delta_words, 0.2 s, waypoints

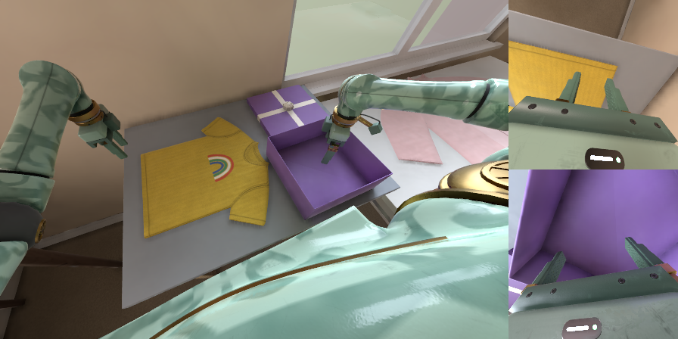R 255 459 378, 0 100 0, -33 0 -94, 110. L -412 413 336, 0 100 0, -37 0 93, 45. Base. Head -25 58. Camera 533, 0 85 53, 100 0 0

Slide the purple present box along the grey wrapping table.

R right 10 up 1 near 4 ccw 8 B500500500
